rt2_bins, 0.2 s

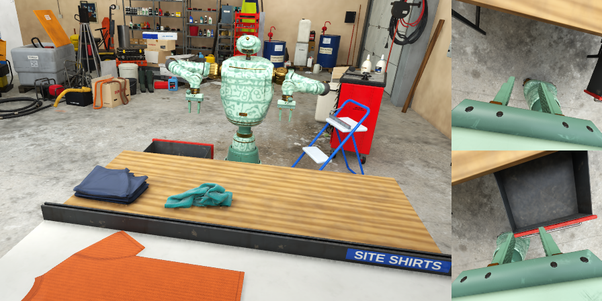R 387 -301 1039, 17 0 -99, 0 -100 0, 49. L 388 301 1043, 18 0 -98, 0 -100 0, 49. Base. Camera 2440 301 1697, -90 -16 -40, -19 98 3

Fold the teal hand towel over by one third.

0 128 128 128 128 128 128 141 128 128 128 128 128 128 141 128 137 128
